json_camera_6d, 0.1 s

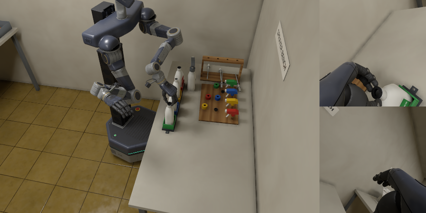R -174 41 1413, 56 83 7, 44 -22 -87, 96, tips 15 -12 123, 21 106 124, 4 106 125, -13 107 122, -28 104 102. L 60 -25 1618, 5 71 71, -85 -34 40, 22, tips 15 -27 124, 24 -67 125, 6 -62 124, -10 -43 56, -22 -42 51. Base. Camera 1331, -3 -71 -71
{"right": {"position": [-0.174, 0.041, 1.413], "rotation": [0.705, -0.515, 0.488, 0.438, -0.224, -0.870], "gripper": 0.096, "thumb": [0.015, -0.012, 0.123], "index": [0.021, 0.106, 0.124], "middle": [0.004, 0.106, 0.125], "ring": [-0.013, 0.107, 0.122], "little": [-0.028, 0.104, 0.102]}, "left": {"position": [0.060, -0.025, 1.618], "rotation": [-0.523, 0.622, -0.583, -0.851, -0.339, 0.402], "gripper": 0.022, "thumb": [0.015, -0.027, 0.124], "index": [0.024, -0.067, 0.125], "middle": [0.006, -0.062, 0.124], "ring": [-0.010, -0.043, 0.056], "little": [-0.022, -0.042, 0.051]}, "base": [0.000, 0.000, 0.000]}

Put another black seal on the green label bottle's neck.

{"right": {"position": [-0.175, 0.041, 1.413], "rotation": [0.705, -0.514, 0.488, 0.438, -0.225, -0.870], "gripper": 0.096, "thumb": [0.015, -0.012, 0.123], "index": [0.021, 0.106, 0.124], "middle": [0.004, 0.106, 0.125], "ring": [-0.013, 0.107, 0.122], "little": [-0.028, 0.104, 0.102]}, "left": {"position": [0.060, -0.034, 1.608], "rotation": [-0.526, 0.619, -0.583, -0.849, -0.341, 0.404], "gripper": 0.034, "thumb": [0.015, -0.020, 0.124], "index": [0.024, -0.074, 0.125], "middle": [0.006, -0.071, 0.125], "ring": [-0.010, -0.042, 0.058], "little": [-0.022, -0.040, 0.055]}, "base": [0.000, 0.000, 0.000]}
